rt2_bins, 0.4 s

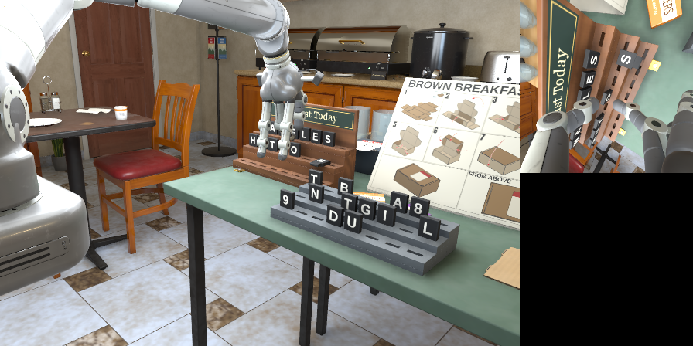R 774 51 140, 43 3 -90, -89 -16 -43, 22, tips 0 -24 176, 30 123 158, 0 21 178, -30 120 161. Base. Camera -73 -571 340, 72 63 -29, 66 -75 1

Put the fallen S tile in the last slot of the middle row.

0 128 116 135 116 144 178 217 128 128 128 128 128 127 128 128 128 128 128 128 128 128 128
